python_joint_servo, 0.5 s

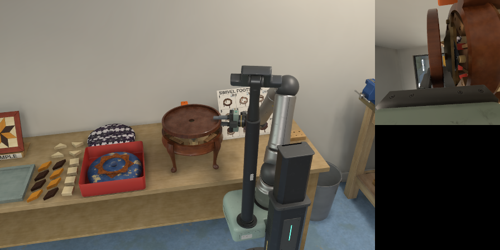R joints 39 18 35 137 96 74 -64, 445 171 251, 31 95 -2, -1 -2 -100, 24. Torso joints 409. Base. Camera -1092 526 1224, 84 -11 -53, -16 -99 -5
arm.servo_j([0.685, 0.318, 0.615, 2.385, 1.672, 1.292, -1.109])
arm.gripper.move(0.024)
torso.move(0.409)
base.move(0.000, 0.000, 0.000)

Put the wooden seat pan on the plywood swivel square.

arm.servo_j([0.672, 0.383, 0.612, 2.383, 1.684, 1.302, -1.176])
arm.gripper.move(0.000)
